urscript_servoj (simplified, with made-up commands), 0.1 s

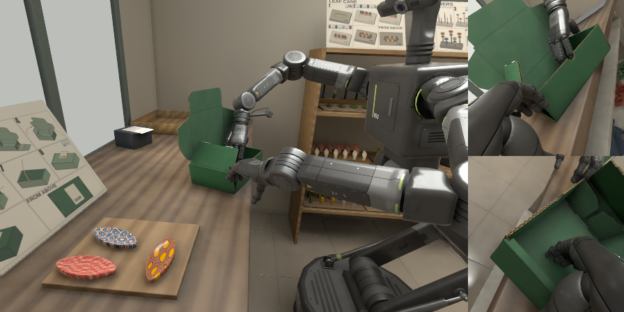R joints 110 22 -128 79 -44 38 127, 545 -69 804, 2 -13 -99, 13 98 -13, 94, tips 15 -7 124, 21 101 125, 3 103 125, -13 102 122, -28 100 105. L joints 57 64 -64 104 108 -28 -42, 510 197 824, 23 -35 -91, -53 74 -42, 70, tips 15 -4 125, 21 -89 126, 4 -89 125, -13 -91 122, -27 -90 109. Torso joints 218. Base. Camera 506 849 1167, 6 -93 -35, -100 -8 4
right: servoj([1.9122, 0.3922, -2.2305, 1.3763, -0.7696, 0.6717, 2.2114])
right: rq_move(4)
right: set_thumb([0.015, -0.007, 0.124])
right: set_index([0.021, 0.101, 0.125])
right: set_middle([0.003, 0.103, 0.125])
right: set_ring([-0.013, 0.102, 0.122])
right: set_little([-0.028, 0.100, 0.105])
left: servoj([0.9961, 1.1250, -1.1233, 1.8093, 1.8917, -0.4912, -0.7266])
left: rq_move(69)
left: set_thumb([0.015, -0.004, 0.125])
left: set_index([0.021, -0.089, 0.126])
left: set_middle([0.004, -0.089, 0.125])
left: set_ring([-0.013, -0.091, 0.122])
left: set_little([-0.027, -0.090, 0.109])
set_torso([0.218])
set_base([0.000, 0.000, 0.0000])

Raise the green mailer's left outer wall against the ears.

right: servoj([1.9003, 0.3652, -2.2504, 1.3629, -0.7752, 0.7048, 2.2141])
right: rq_move(6)
right: set_middle([0.011, 0.102, 0.127])
right: set_ring([-0.013, 0.101, 0.121])
right: set_little([-0.028, 0.101, 0.104])
left: servoj([1.0023, 1.1230, -1.1277, 1.8165, 1.8815, -0.4957, -0.7174])
left: rq_move(55)
left: set_index([0.021, -0.089, 0.125])
left: set_middle([0.002, -0.100, 0.125])
left: set_ring([-0.011, -0.093, 0.122])
left: set_little([-0.028, -0.091, 0.108])
set_base([0.000, 0.000, -0.0002])
